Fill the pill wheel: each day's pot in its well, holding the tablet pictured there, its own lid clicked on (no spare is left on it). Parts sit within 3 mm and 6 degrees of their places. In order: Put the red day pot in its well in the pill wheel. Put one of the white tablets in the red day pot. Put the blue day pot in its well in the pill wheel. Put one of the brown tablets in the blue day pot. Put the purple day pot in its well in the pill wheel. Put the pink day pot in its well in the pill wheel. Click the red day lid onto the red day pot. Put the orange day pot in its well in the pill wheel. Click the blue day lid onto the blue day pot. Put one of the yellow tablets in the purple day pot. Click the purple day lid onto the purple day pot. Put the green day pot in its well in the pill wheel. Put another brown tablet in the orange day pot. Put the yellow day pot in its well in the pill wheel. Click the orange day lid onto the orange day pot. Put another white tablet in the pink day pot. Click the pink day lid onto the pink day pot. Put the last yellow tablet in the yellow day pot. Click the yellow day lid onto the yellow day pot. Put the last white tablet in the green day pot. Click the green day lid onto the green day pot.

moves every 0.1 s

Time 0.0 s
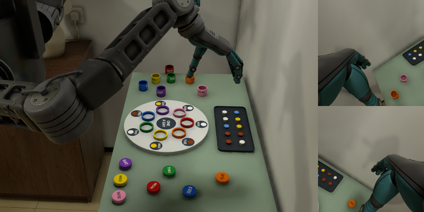C535 R530620454501600500600499494096t515488623i521606624m504606625r487607622e449603390 L515619577500600499400500506096t515512623i521394624m504394625r487393622e414585627

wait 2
Li501500500r500511501
Li502500500m501500500r500542494
Lm502500500r502564467
Li502500500r503552448
Lr503525455
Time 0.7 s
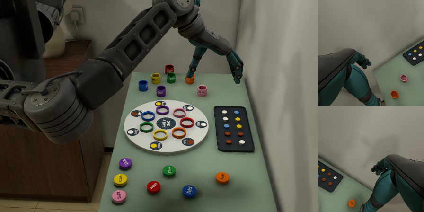C535 R530620454501600500600499494096t515488623i521606624m504606625r487607622e449603390 L515619577500600499400500506096t515512623i523395624m506394625r489457592e414585627

Lr501503475
Lr500500492
Lr500499496
Lr500500498
Ri501500500r500489501
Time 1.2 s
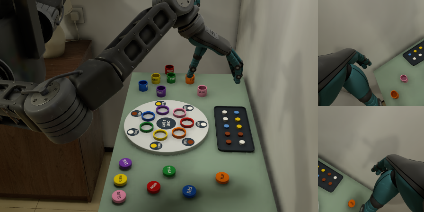C535 R530620454501600500600499494096t515488623i521606624m504606625r487606622e449603390 L515619577500600499400500506096t515512623i524395624m506394625r490460566e414585627

Ri502500500m501500500r500458494
Rm502500500r502436467
Rm502500500r503448447
Ri501500500r502476456
Rr501496478
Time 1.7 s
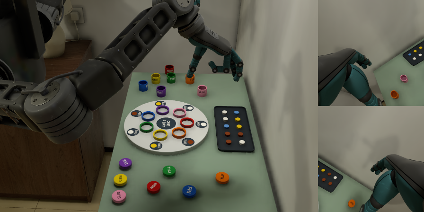C535 R530620454501600500600499494096t515488623i523605624m506606625r490540572e449603390 L515619577500600499400500506096t515512623i524395624m506394625r490460566e414585627

Rr500499493
Rr500500495
Rr500501496
R500501503502500500500
R500502507505500501500
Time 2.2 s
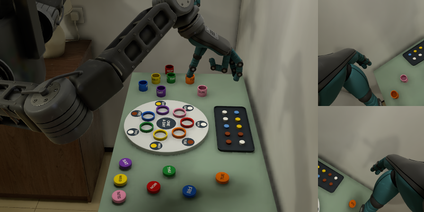C535 R530620455501600501600499494096t515488623i524605624m506606625r490540566e449603390 L515619577500600499400500506096t515512623i524395624m506394625r490460566e414585627

R499504512508500501500e499502498
R499504517512500501500e499501498
R498505521515501502500e498501497
R497505525519501504500e499504497
R495503529523502505500e499506496
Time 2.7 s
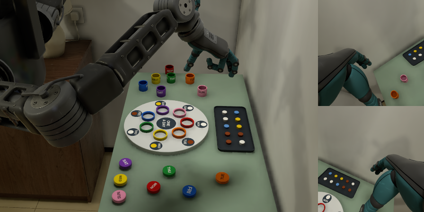C535 R529622467496596528600506494096t515488623i524605624m506606625r490540566e449604389 L515619577500600499400500506096t515512623i524395624m506394625r490460566e414585627

R494501532526503506500e498506495
R493499534529504508500e498507495
R492495535533505511500e498507495
R492489535536507513500e498507495
R493483533538509516500e498507495
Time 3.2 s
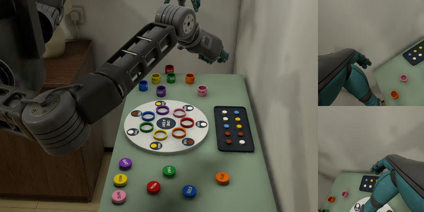C535 R524618487487563576596528494096t515488623i524605624m506606625r490540566e448607387 L515619577500600499400500506096t515512623i524395624m506394625r490460566e414585627

R495479530540510520500e498508495
R498474524543511523500e497509494
R502470517545513526500e496509493
R507469508546514529500e496509493
R512469500547514532500e497510494
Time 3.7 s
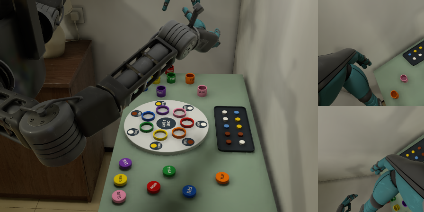C535 R526600497496484599573567514096t515488623i524605624m506606625r490540566e446611384 L515619577500600499400500506096t515512623i524395624m506394625r490460566e414585627

R516472492548514536500e497512494
R519477485549514539500e497515494
R521482481551513541500e498515496
R523484479552513541500
R524484478552512541500
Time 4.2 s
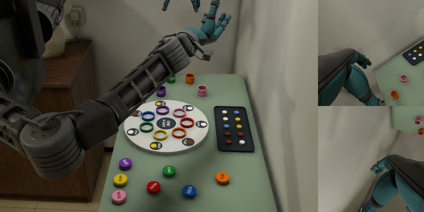C535 R538587486552429547530567569096t515488623i524605624m506606625r490540566e445617382 L515620577500600499400500506096t515512623i524395624m506394625r490460566e414585628

R523482478553510540500
R521485479553510539500
R518491481552510538500
R513499484551509537500e510502514
R508510488548509537500e509501513
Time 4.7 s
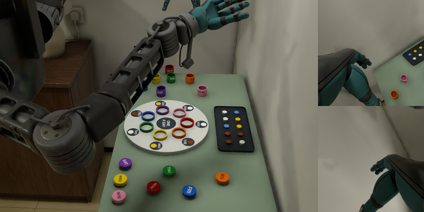C535 R549584474594472480520497598096t515488623i524605624m506606625r490540566e450620387 L515619577500600499400500506096t515512623i524395624m506394625r490460566e414585627

R502518493545509537500e509499513 Le500500500
R497525497542510537500e508500513
R491529499539511536500e508501513
R488530497536512535500e506499510 Le501499500
R488531492533515535500e504496507
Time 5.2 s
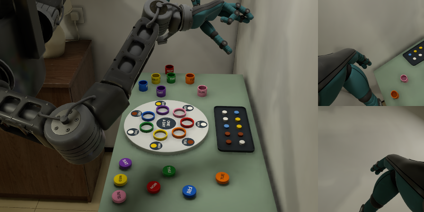C535 R546601471580553472554456571096t515488623i524605624m506606625r490540566e454620393 L515619577500600499400500506096t515512623i524395624m506394625r490460566e414585627

R488531486530518534500e502496504
R487527482526520531500e500494501
R487524479523521528500e499493499
R488518477520521526500e499493499
R489513479517520523500e499493499
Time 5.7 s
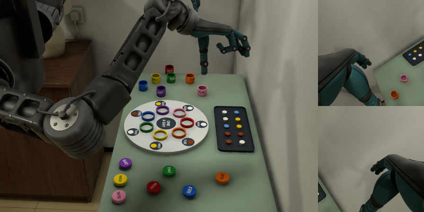C535 R537616462532594485593473527096t515488623i524605624m506606625r490540566e454617394 L515619577500600499400500506096t515512623i524395624m506394625r490460566e414585628

R489511481514519520500e498493498
R488508484511517516500e498492498
R490506486509514514500e499495499
R492504490507511511500e499496499
R494502493505508508500
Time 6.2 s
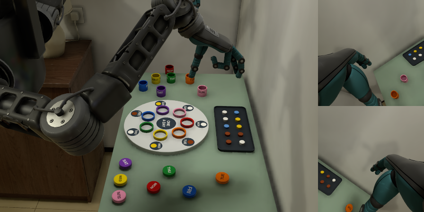C535 R531619455504600498600496498096t515488623i524605624m506606625r490540566e453614393 L515619577500600499400500506096t515512623i524395624m506394625r490460566e414585628

R495502495503505505500
R497501498501503503500
R500500499500501501500
hold
R500500500
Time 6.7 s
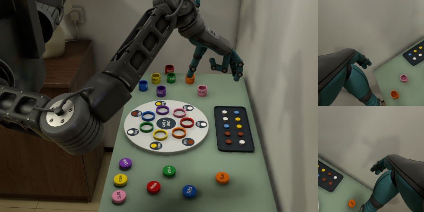C535 R530620454500600500600500495096t515488623i524605624m506606625r490540566e453613393 L515619577500600499400500506096t515512623i524395624m506394625r490460566e414585628

hold
Le498496498
Le496489495
Le493483492
Le492479490
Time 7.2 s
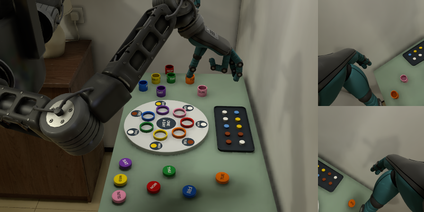C535 R530620454501600500600499495096t515488623i524605624m506606625r490540566e453614393 L515619577500600499400501506096t515512623i524395624m506394625r490460566e412581626

Le492480489
hold
hold
L500500500
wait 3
L500501500e499496499
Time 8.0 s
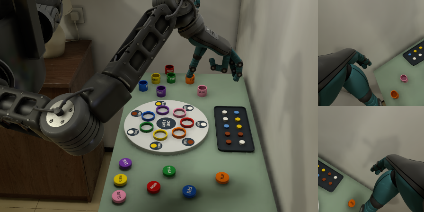C535 R530620454501600500600499495096t515488623i524605624m506606625r490540566e453614393 L515619577500600499400501506096t515512623i524395624m506394625r490460566e410576623

Re499497498 Le500493499
R500501500e499495497 Le500492501
Re499495497 Le501493502
Re498494497 Le501491502
Re498492496 Le501489502
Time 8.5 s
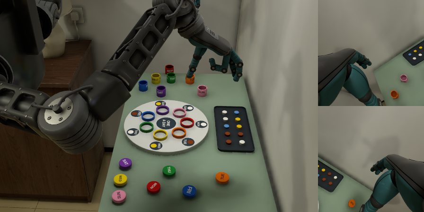C535 R530620455501600500600499495096t515488623i524605624m506606625r490540566e453611392 L515620577500600499400501506096t515512623i524395624m506394625r490460566e411572623

Re498491495 Le501486502
Re498491495 Le502485503
Re498490495 L499501499e502484503
R500501500e497489495 Le502483502
Re497489496 Le503484502
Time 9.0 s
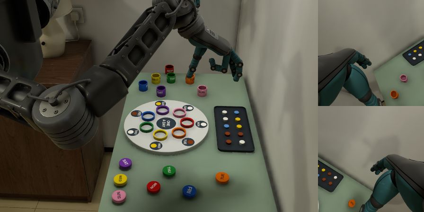C535 R530620455501600500600499495096t515488623i524605624m506606625r490540566e451606390 L515620577501600499400501506096t515512623i524395624m506394625r490460566e412564624

Re497489496 Le503484502
Re497490496 L500500500e503483502
Re497489497 Le503482501
Re497489497 Le504483501
R500500500e497488497 L500500500e504483501
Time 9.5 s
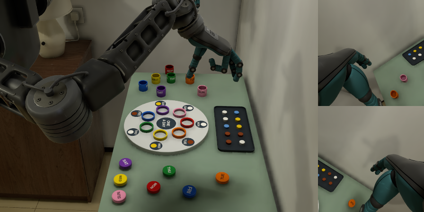C535 R530620455501600500600499495096t515488623i524605624m506606625r490540566e450600388 L515620577500600500400500505096t515512623i524395624m506394625r490460566e413555625

Re497488497 Le504483501
Re497489497 Le504484501
R500500500e498492498 Le503487500
Re499494499 L500499500e502490500
Re499495499 Le501493500
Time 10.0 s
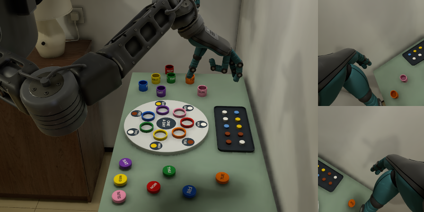C535 R530620454500600500600500495096t515488623i524605624m506606625r490540566e449595387 L515620577501600500400501505096t515512623i524395624m506394625r490460566e415548625

hold
hold
hold
hold
R500499500 L500499500 B503500500
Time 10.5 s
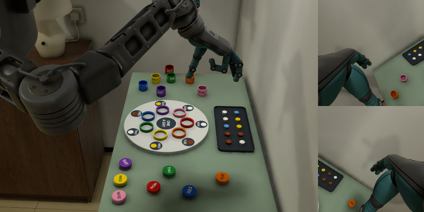C535 R530620454501600500600499495096t515488623i524605624m506606625r490540566e449594387 L515620577501600500400501505096t515512623i524395624m506394625r490460566e416547625

B513500500
B526500500
B534500500
B529500500
hold
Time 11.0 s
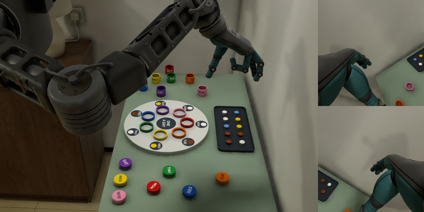C535 R543619454501600500600499495096t515488623i524605624m506606625r490540566e461594386 L528619576501600500400501505096t515512623i524395624m506394625r490460566e427547625

hold
hold
hold
hold
hold
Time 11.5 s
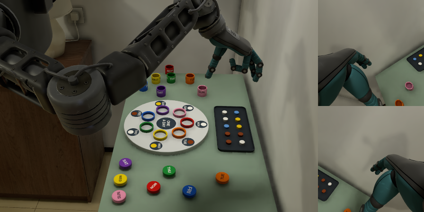C535 R542620454501600500600499495096t515488623i524605624m506606625r490540566e461594386 L527619577501600500400501505096t515512623i524395624m506394625r490460566e428547625

R500502501500499500500t500501500i500499500m500499500 L499502501t500499500i500501500m500501500
R503509503500494500500t500512501i500485501m500488500 L498508503500497500500t500488501i500515501m500512500
R505519507500489500500i500485501 L495517506500494500500
R509533512500486500500t500514501i500487500m500488500 L490530510500492500500t500486501i500513500m500512500
R512543516500486500500t500511500i500489500m500488500 L486540514500492500500t500488500i500509500m500512500
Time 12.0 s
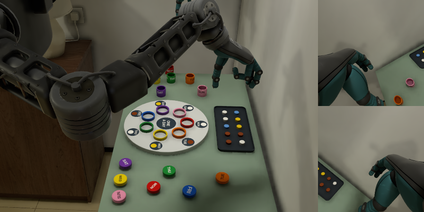C535 R545630457500600500599500511074t515502625i524589625m506593625r490540566e461598387 L524629580500600500400500496075t515498624i524411625m506407625r490460566e428548625

R514550518500486500500t500512500i500488500m500488500 L485545517500492500500t500494500i500505500m500511500
R514550518500486500500t500513500i500488500m500488500e504518513 L485546517500492500500t500494500i500504500m500505500
R514551519500486500500t500512500i500488500m500488500e505516515 L485548517500492500500
R515551519500485500500t500510500i500495500m500488500 L484548517500492500500t500489500i500505500m500503500r500500498
R515552519500485500500t500508500i500495500m500495500 L484548518500492500500t500497500i500502500m500502500r499500500
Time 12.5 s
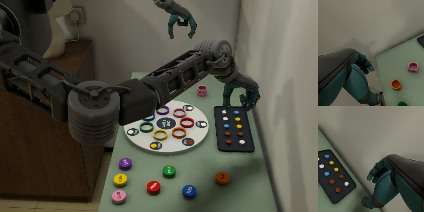C535 R553656467499600499593501536040t515519624i524573625m506574625r490540566e464608395 L516654589500600500402500482055t515487625i524418625m506416625r490460565e426561632

R514551518501486499500t500502500m500496500 L485547518500493500500t500491499i500505500m500506499r500500498e497530509
R514551518501486499500t500499500i500499500m500499500 L485548518500492500500t500504500i500498500m501500500r500500501e497530508
R514550518500486500500t500504499i500497499m500495499r500500499 L485547517500492500500e498530506
R514549519500486500500t500500499i500499500m500499500r501500500 L485546517500492500500e498527505
R514547518500487499500t500506499i500497499m500497499r500500499 L487543517500493500500m500499500
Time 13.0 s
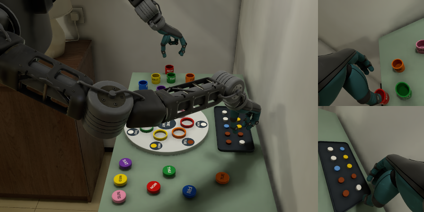C535 R560683477499600500581501559033t515522624i524570625m506570625r490540566e467618411 L509679599500600500405500468058t515489624i524416625m507417625r490460566e425577636

R511538513500489499500t500500501i500501500m500501500r500500501 L489534513500494500500
R508527509500492499500 L492524509500495500500
R505513504500495499500i500502501 L497512504
Rt500499500 L499504501
hold
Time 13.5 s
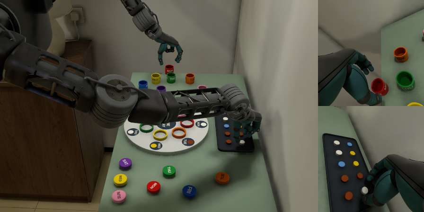C535 R563692481500600500574500567034t515523625i524571626m506571625r490540566e469622425 L506687602500600500407500463058t515490624i524416625m507417625r490460566e427581635

hold
hold
hold
L500508501t500495500i500505500m500505500
L500516502
L500520501t500495500i500505500m500505500e522497492
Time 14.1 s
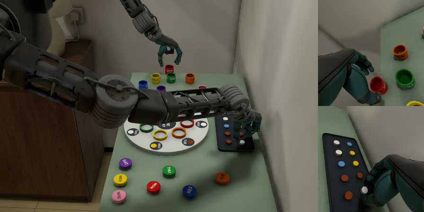C535 R563692480500600500575500567034t515522625i524571626m506571625r490540566e468622425 L506689602500600500407500463054t515488625i524419625m507419625r490460566e430581635

L500517500t500496500i500505500m500505500e521495492
L500510500t500496500i500505500m500505500e514497494
Lt500496500i500505500m500505500
Lt500496500i500505500m500505500
Lt500496500i500505500m500505500
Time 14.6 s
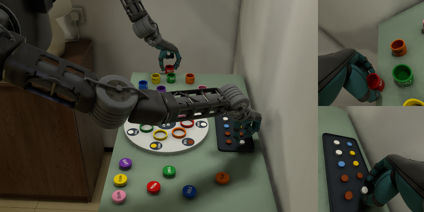C535 R563692480500600500574500567034t515522625i524571626m506571625r490540566e469622425 L506695602500600500407500463039t515481625i524427625m507427625r490460566e436580632

Lt500496500i500505500m500505500
Lt500495500i500505500m500505500
Lt500500499i500501500m500505500
L500499500t500497500i500501500m500501500
L500493500t500492499i499503499m500502499r500500499
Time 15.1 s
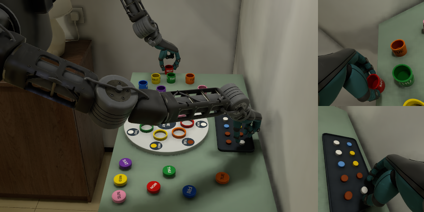C535 R564692480500600500575500567034t515522625i524571626m506571625r490540566e469622425 L506695602500600500407500463033t515480625i524431626m507433626r490460566e435580632

L500484500r500500497
L501471500i499504499m500503499
L501463499t501494499r500500497
L501459495r500500497e474491507
L501459492t501493499e484482502
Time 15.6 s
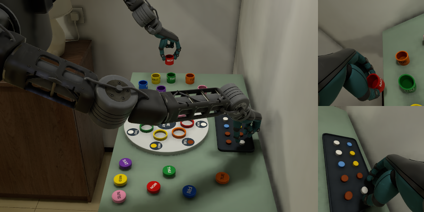C535 R563692480500600500574500567034t515522625i524571626m506571625r490540566e469622425 L506682602500600500407500463032t515478625i524431625m507432626r490460562e425576636

L501466492m500504499r500499498e495476497
L501476496501500500500r500499498
L500488498i500505499
hold
L501499500
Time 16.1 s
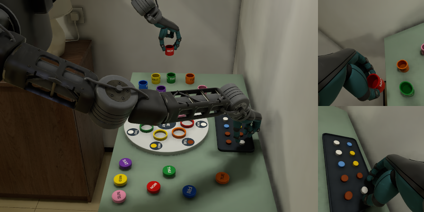C535 R563692480500600500574500567034t515522625i524571626m506571625r490540566e469622425 L506669599500600500407500463032t515478625i524431625m507432626r490459559e423568634

hold
Lt501492498r500499499
hold
L499500501
L499500503e494506503
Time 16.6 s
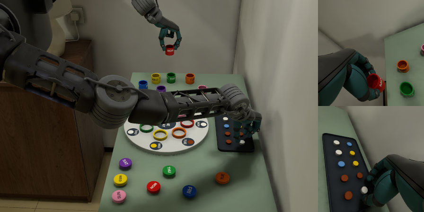C535 R563692480500600500575500567034t515522625i524571626m506571625r490540566e469622425 L506669599500600500407500463032t515478624i524431625m507432626r490458558e423568634

L498501504500499500500t500491499e490512505
L498502504r500500499e488517506
L497503502e487520506
L498504498e486525507
L499506493500502500500e489531505
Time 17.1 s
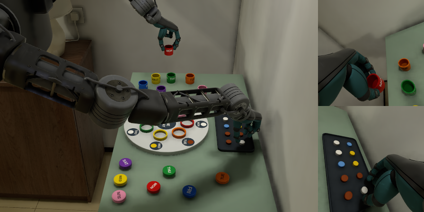C535 R563692480500600500575500567034t515522625i524571626m506571625r490540566e469622425 L505670601500600500407500462031t515478625i524431625m507432626r490458557e417577637

L500507487500504500500e492534503
L502507480500505499500
Re500499500 L504506473500506499500e499539499
L506506467500508500500e504539497
L509502460500511500500e511539493
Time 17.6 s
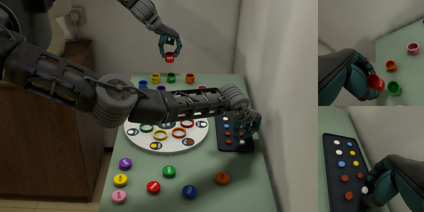C535 R563692480500600500574500567034t515522625i524571626m506571625r490540566e469621425 L506674589500600500404500472031t515478625i524431625m507432626r490458557e416596638

L509501457500512500500e515535491
L509498455500513500500e519530489
L509495455500513500500e521526488
L508493457500513500500t502491498m499504498e521521488
L507492461499512500500e520515489
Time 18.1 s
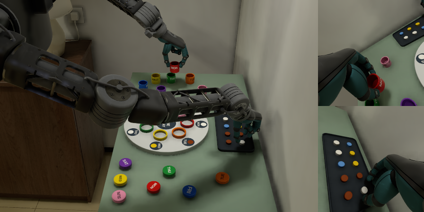C535 R564692480500600500574500567034t515522625i524571626m506571625r490540566e469622425 L511673566500600500400500495031t515478625i524431625m506432626r490458557e425612632

L506492466499511499500e519511489
L505493472500509499500e516508491
L503494479500507500500e512506493
L502496487500505500500e508503495
L501498494
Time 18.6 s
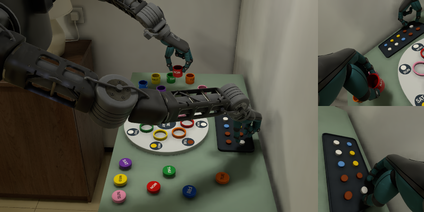C535 R564692480500600500575500567034t515522625i524571626m506571625r490540566e469621425 L513669553500600500400500510031t516478624i524431625m506433625r490458557e433616628

hold
L500500500
hold
Lt500492498i499505499
L501502496500502500500
L502504488500506500500
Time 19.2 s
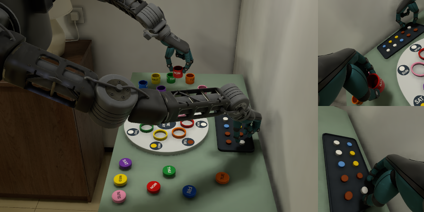C535 R563692480500600500574500567034t515522625i524571626m506571625r490540566e469621425 L513670551500600500401500512031t515478624i524431625m506433625r490458557e433616627

L503508477500509500500
L504513465500510500500
L505516457500510500500
L506517453500509500500
L507517452500509500500
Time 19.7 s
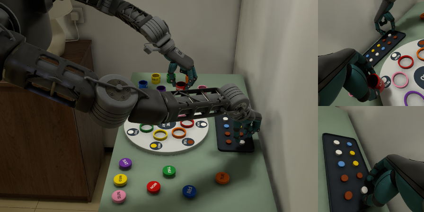C535 R563692480500600500575500567034t515522625i524571626m506571625r490540566e469621425 L516676533500600500404500528031t515478624i524431625m506433625r490458557e442627617

L506518452500510500500e523520468
L506518453500510500500e521516469
L506517455499510500500t499491499m501503499e519515468
L505514461499509500500e515512472
L504510471500507499500
